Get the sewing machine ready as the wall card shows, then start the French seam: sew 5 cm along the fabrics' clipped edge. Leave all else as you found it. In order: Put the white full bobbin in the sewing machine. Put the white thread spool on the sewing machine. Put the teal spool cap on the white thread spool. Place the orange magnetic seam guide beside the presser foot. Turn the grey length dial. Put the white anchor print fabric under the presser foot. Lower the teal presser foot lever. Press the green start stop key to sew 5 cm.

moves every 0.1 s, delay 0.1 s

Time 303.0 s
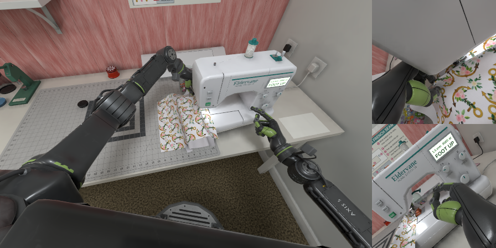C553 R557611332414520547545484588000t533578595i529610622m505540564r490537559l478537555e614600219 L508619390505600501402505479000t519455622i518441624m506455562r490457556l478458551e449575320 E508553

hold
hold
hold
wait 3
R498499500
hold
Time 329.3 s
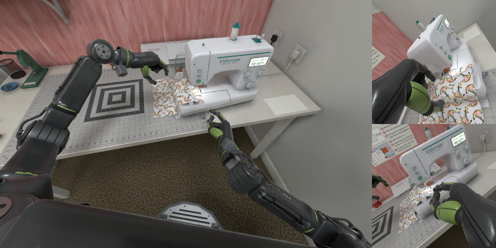C553 R515606328430541558559487580000t532578595i529610621m505540564r490537559l478537555e596616244 L472589379532593519421537451029t515484625i515423626m506457574r490460566l479461559e402585301 E508553

hold
hold
hold
hold
hold
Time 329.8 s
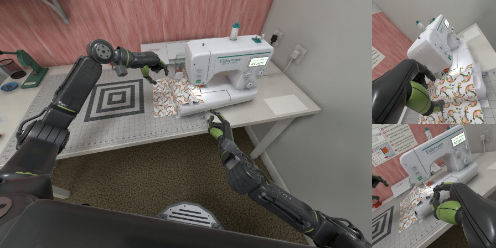C553 R515606328430541558559487580000t532578595i529610621m505540564r490537559l478537555e596616244 L472589379532593519421537451029t515484625i515423626m506457574r490460566l479461559e402585301 E508553

hold
hold
hold
hold
hold
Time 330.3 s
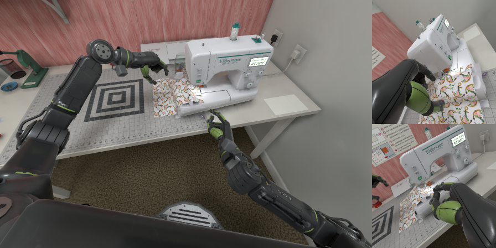C553 R515606328430541558559487580000t532578595i529610621m505540564r490537559l478537555e596616244 L472589379532593519421537451029t515484625i515423626m506457574r490460566l479461559e402585301 E508553

done
